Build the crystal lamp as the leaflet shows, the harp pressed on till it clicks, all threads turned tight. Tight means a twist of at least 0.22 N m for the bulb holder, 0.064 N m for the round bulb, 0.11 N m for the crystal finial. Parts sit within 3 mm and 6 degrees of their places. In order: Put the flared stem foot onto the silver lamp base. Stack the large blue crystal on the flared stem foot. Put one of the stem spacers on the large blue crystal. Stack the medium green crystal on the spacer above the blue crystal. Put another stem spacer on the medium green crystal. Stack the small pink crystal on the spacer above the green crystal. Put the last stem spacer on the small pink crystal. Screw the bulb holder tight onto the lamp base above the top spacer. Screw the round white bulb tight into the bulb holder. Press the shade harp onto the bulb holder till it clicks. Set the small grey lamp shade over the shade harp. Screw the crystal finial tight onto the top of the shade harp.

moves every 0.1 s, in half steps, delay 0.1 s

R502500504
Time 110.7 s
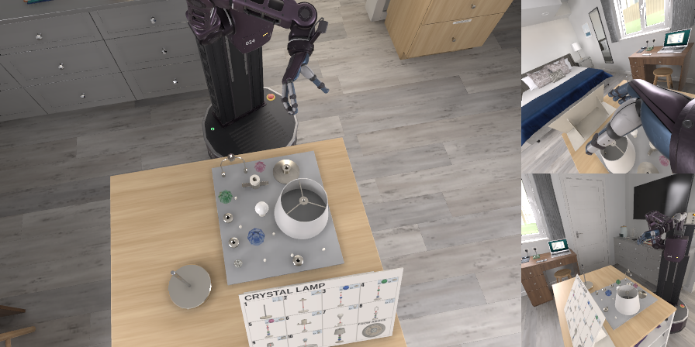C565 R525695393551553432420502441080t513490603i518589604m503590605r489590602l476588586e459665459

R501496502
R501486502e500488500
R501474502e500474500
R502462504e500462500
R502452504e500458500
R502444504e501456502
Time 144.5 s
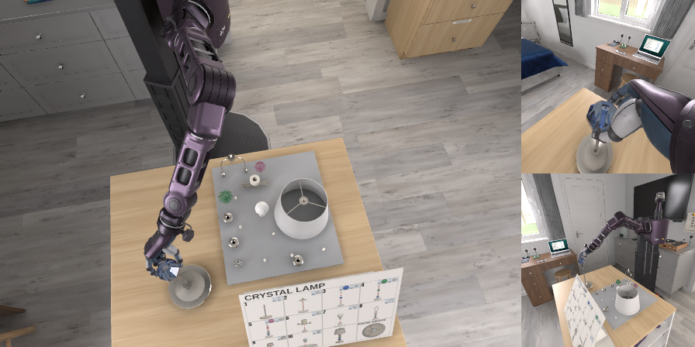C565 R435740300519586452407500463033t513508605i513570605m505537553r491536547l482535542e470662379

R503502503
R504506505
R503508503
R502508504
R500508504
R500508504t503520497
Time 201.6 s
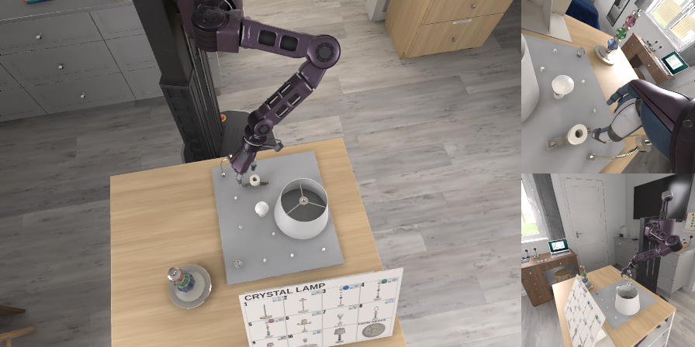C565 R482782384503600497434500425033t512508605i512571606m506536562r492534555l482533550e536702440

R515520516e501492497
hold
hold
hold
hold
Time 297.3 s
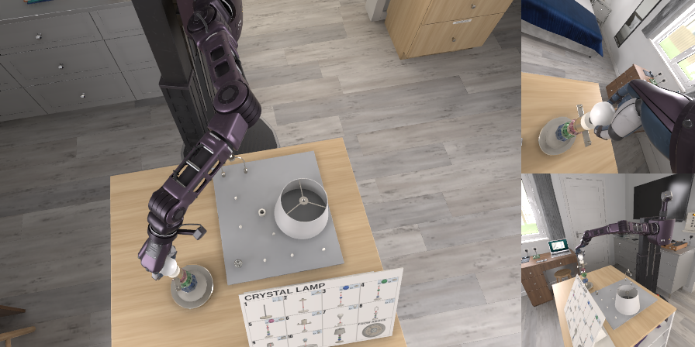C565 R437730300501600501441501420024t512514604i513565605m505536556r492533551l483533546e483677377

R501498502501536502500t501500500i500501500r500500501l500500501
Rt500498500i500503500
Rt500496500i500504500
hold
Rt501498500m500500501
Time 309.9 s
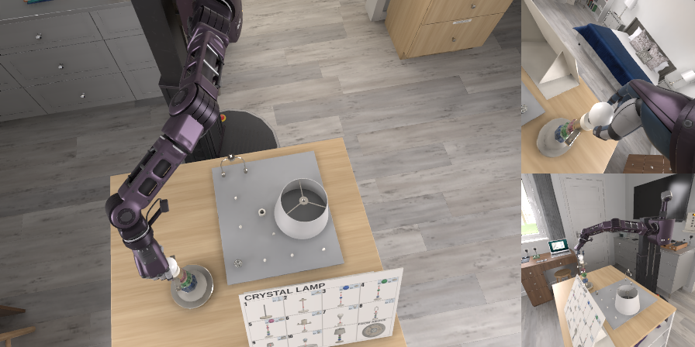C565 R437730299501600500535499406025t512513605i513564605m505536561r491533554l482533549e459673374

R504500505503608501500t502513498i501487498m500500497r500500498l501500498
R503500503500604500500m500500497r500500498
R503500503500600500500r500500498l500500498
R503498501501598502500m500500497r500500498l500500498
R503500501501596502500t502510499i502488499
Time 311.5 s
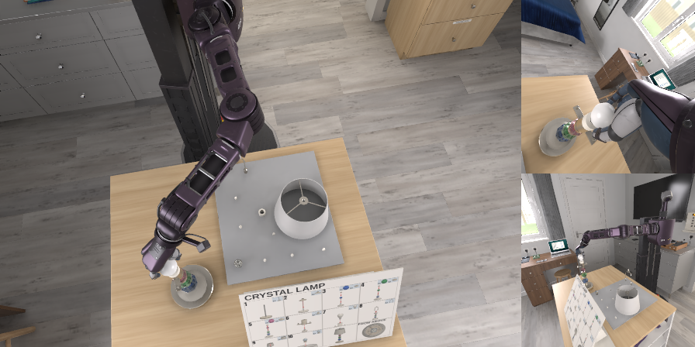C565 R438730299501600500433501426031t512509605i512570605m505536561r492533553l482533548e484679377

R497500503499400503500l500500502
R499500503499394503500r500501501
R501498502498390501500t500505500i500495500
R501498502498390501500
R499500503500400500500t500505500i500495500
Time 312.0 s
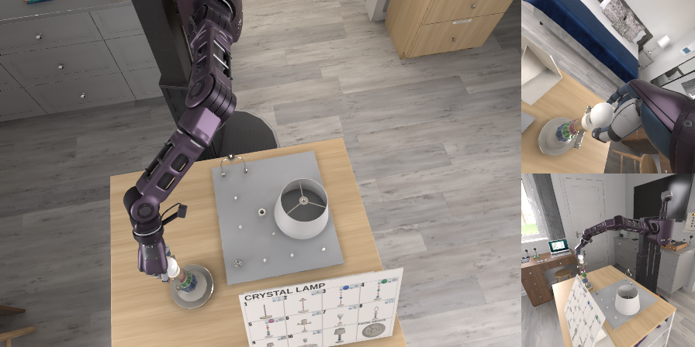C565 R437730299500600500518500402030t513509605i513569606m505536562r492534555l482533550e467669375

R502502506500438500500t500501500i500499500
R505504507502488499500t500505499i500495499r500500499l501500499
R504498505500546500500t500509499i501490499m500500498r500500497l501500498e539460506
R505498507500588500500t501511498i501488498m500500497
R506498509501608502500l501500498
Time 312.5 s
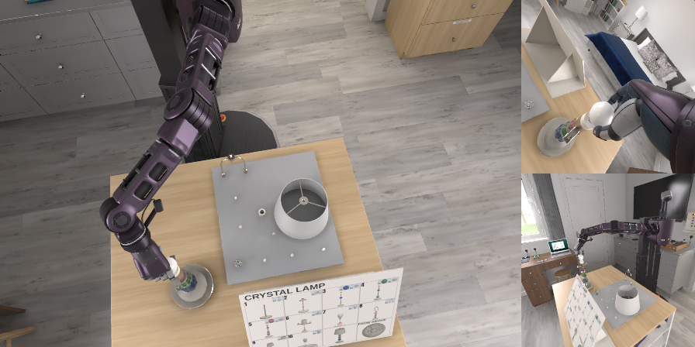C565 R437730299501600500548499413025t513513604i513565605m505536562r492534555l482533549e458674374

R504500505503610501500t502513498i501487498m500500497r500500498l501500498
R503500503501604502500m500500497r500500498
R503498503500600500500r500500498l500500498
R503498503500598500500m500500497r500500498l500500498
R503498501501598502500
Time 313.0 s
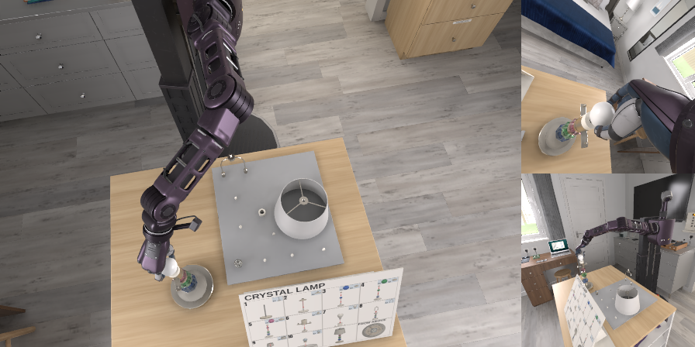C565 R437731300501600500458500409024t512514604i512565605m505536557r492534551l483533546e480672377

R501498502501580502500t502506499i501493499m500500499
R501498502499542503500t501500500i501500500m500500502r500500501l500500501
Rt500498500i500503500m500500502
R501498502500502500500t501497500i500505500
hold
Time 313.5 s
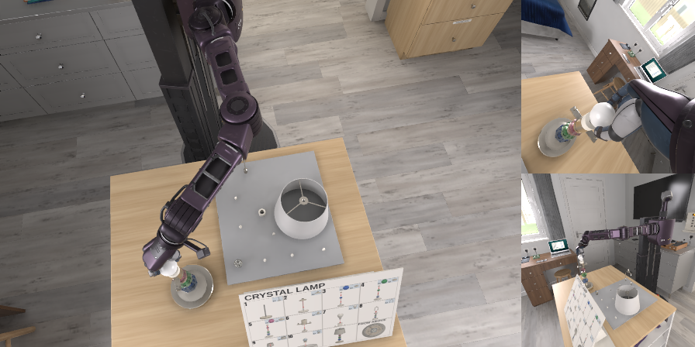C565 R437731299500600500418500443026t511512604i513566605m505536557r492533551l482533546e484684376

hold
Rt500498500m500500502r500500502l500500501
R502498504500480500500t500499500m500500504r500500503l500500502
R502498504500442500500m500500504l500500502e498452505
R502498504500414500500t501499500m500500503l500500502
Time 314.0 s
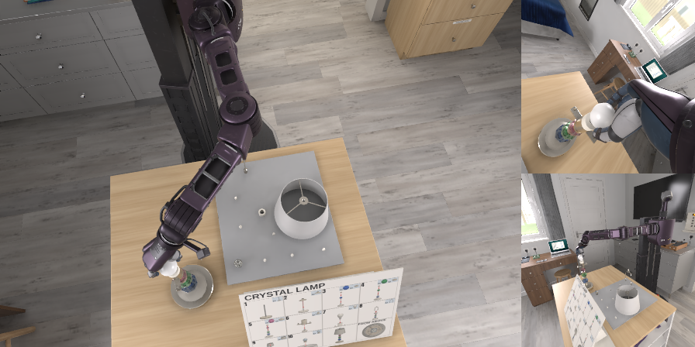C565 R437731299500600500421500439031t512510604i512570605m505536559r492533553l482533547e484684376

R500498504500404500500r500500502
R497500503498402501500m500500501l500500502
R499502503498398501500
R501500502499392503500t500505500i500495500
R501498502498388501500
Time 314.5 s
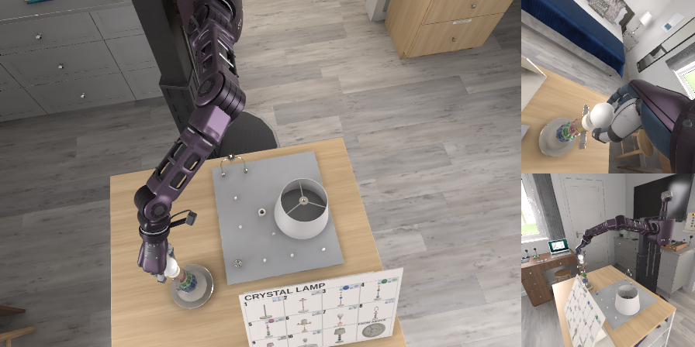C565 R437731299501600500483500402031t513509604i512570605m505536562r492533555l482533550e472668376

R501498502500392500500t500505500i500495500
R502502506500426500500t500501500i500499500
R505504507500474500500t500505500i501496500r500500499l500500499e471520497
R504498505500536500500t500509499i501490499m500500498r500500498l500500498e528466504
R504496505500582500500t500512499i501487498m500500497r500500497l501500498
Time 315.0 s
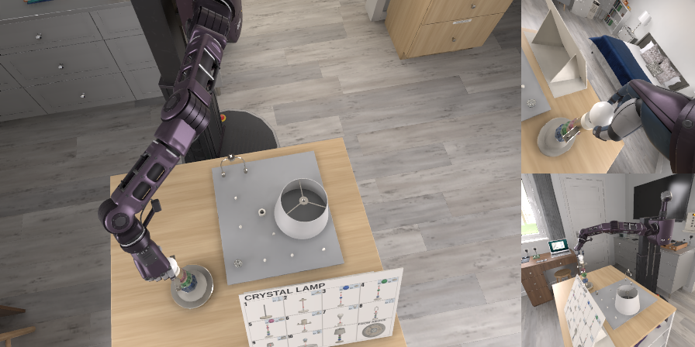C565 R437731299501600500559499419026t513512604i512566605m505536562r492533555l482533550e454677374

R505498507503604501500i501489498l501500498
R505500507503608501500t502514498i501487498m500500497r500500498l501501498
R503500503501606502500t503512498m500500497r500500498
R503498503501602502500r500500498l500500498
R503498503500596500500m500500497r500500498l500500498
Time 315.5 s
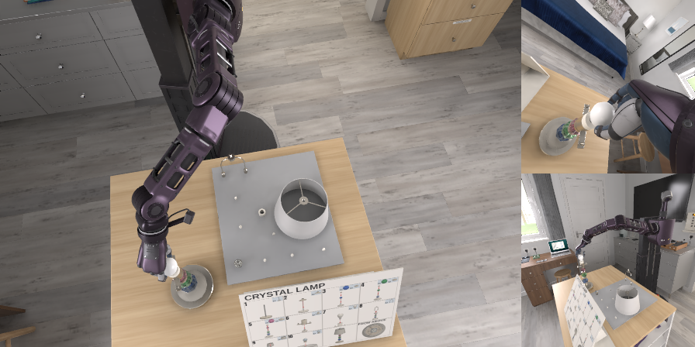C565 R437731299501600500478501403024t511514604i512565605m505536558r492533552l483534547e475668377

R503498501500596500500
R501498502499584503500t503507499i501492499m500500499
R500498504499552503500t502501500i500499500m500500501r500500501l500500501
Rt503498500i499503500m500500502
R503500501t503496500i499505500
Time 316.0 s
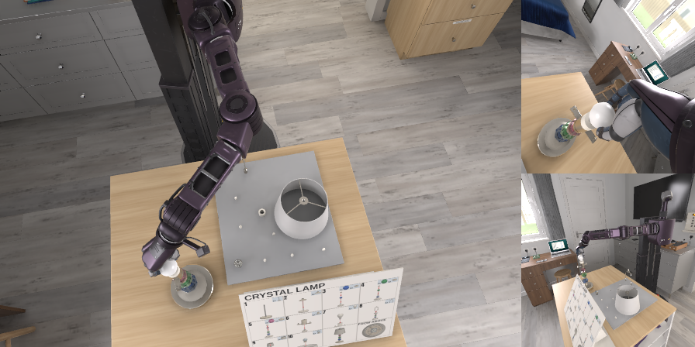C565 R437731300500600500419500441024t508514604i513565605m505536555r492533550l482534545e484684376

Rt503496500i500504500
R501498502
Rm500500502r500500501l500500501
R502498504500486500500t501499501m500500503r500500503
R502498504500448500500m500500504l500500501e497458503
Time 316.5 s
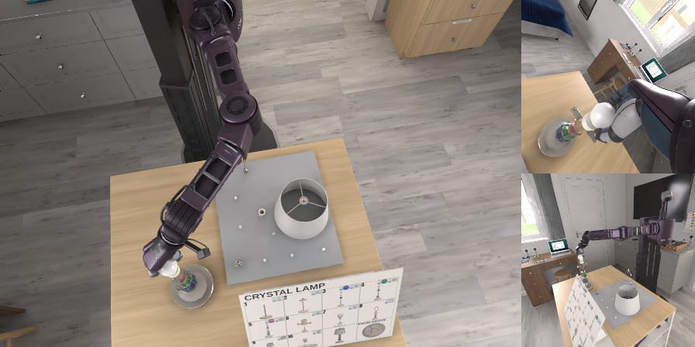C565 R437731299500600500418500443031t511510604i512570605m505536557r492533551l482534546e484684376

R501498502500416500500t501500500m500500503r499500503l500500501
R500498504500402500500t501500500m500500502l500499503
R497500503499400503500l500500501e426434498
R497500503499396503500m500500501l500500501
R499500503500390500500l500500501
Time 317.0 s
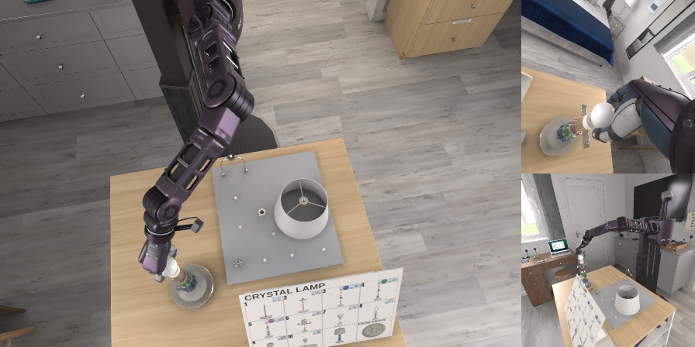C565 R438731299501600500472500404031t512509605i513570605m505536561r491533555l482533549e476668377

R501498502500390500500
R501498502498396501500
R504500505498416501500e427582484
R505504507500454500500
R506502509t500505500i500490500
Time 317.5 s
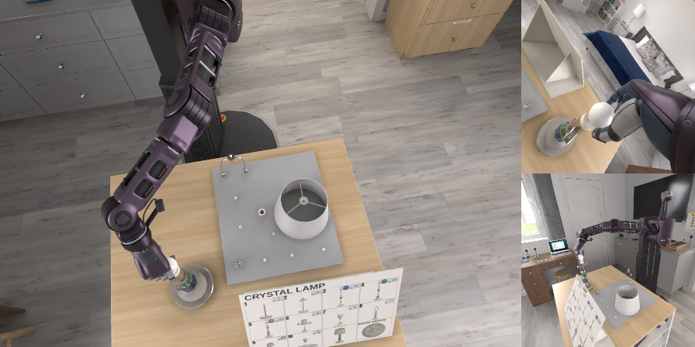C565 R437730299500600499558499419031t512509605i513570605m505536562r491533555l482533550e454677374

hold
Ri500495500
Rt501501500i501497500
Rt501508499i502490498m500500499r500501499l501500499
Rt501515497i502483496m500500497r500500498l501500498
Rt501518497i502480495r500500497
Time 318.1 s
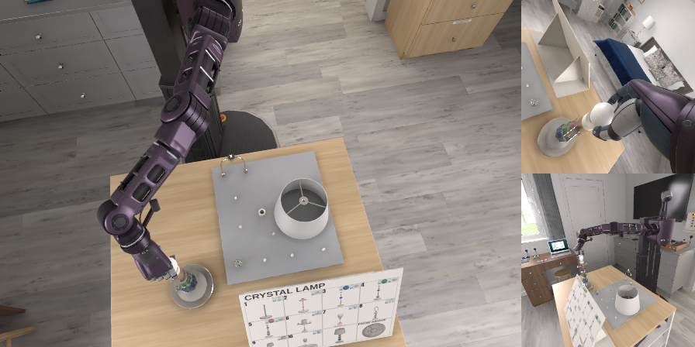C565 R437731299500600500563500423025t513512605i513565606m505536562r491534555l482533550e453679373

R502496504500514500500t501518496i502480495m500500497l501500498
R502496504500544500500t501518497m500500497r500500498l500500498
R502498504500570500500r500500498
R502498506500582500500m500500497r500500498l500500498
R500500504501570502500t508518497i501481496r500500498
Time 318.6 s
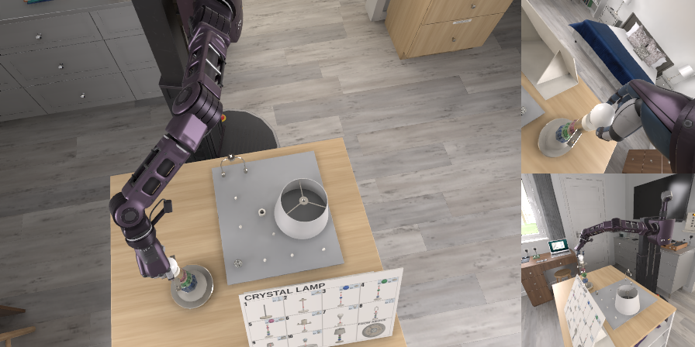C565 R438731299501600500533500406023t507514604i514563605m505536557r492533551l482533547e461673374

R501500502500482500500t511517497m500500497r500500498l501501498
Rt516517498r500501498
hold
Rt509519497i501482496m500501499l500500499
hold
